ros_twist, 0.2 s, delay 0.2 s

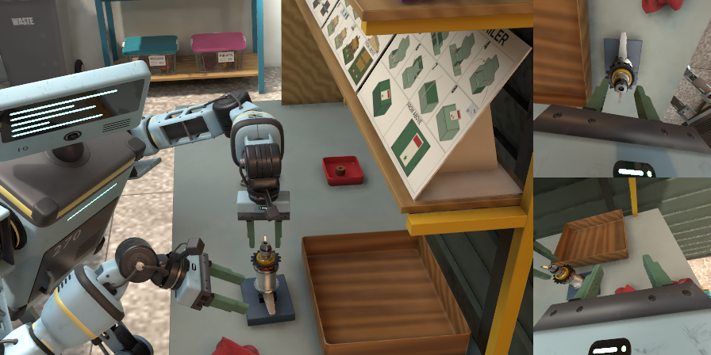R 635 -119 229, 70 51 -50, 59 -81 -1, 70. L 574 94 185, 1 0 -100, -89 -46 -1, 46. Base. Camera 1126 -899 1062, -41 74 -53, 88 47 -1

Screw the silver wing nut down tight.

right_twist: {linear: {x: 0.000, y: 0.000, z: 0.000}, angular: {x: 0.00, y: 0.00, z: 0.00}}
right_gripper: {position: 0.070}
left_twist: {linear: {x: 0.000, y: 0.000, z: 0.000}, angular: {x: 0.00, y: 0.00, z: 0.00}}
left_gripper: {position: 0.009}
cmd_vel: {linear: {x: 0.000, y: 0.000}, angular: {z: 0.00}}
